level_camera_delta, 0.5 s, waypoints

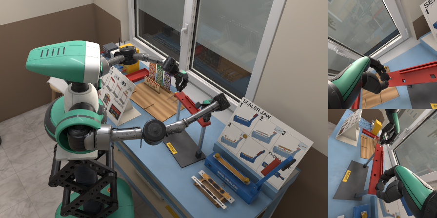R 257 992 1064, 0 100 3, -17 -2 99, 22, tips 14 26 125, 23 63 126, 6 63 125, -10 43 56, -22 42 51. L 135 975 1284, -2 100 3, -68 1 -73, 22, tips 15 -28 124, 24 -66 125, 6 -64 125, -10 -43 56, -22 -42 50. Base. Camera 1317, 3 66 75, 100 -4 0

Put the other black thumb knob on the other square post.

R500500500500500500485t503516496i499489497m500495498r500500500l501500501 L501512499500500498485t500487496i499506499m500508497r500500500l501501500 B500500500
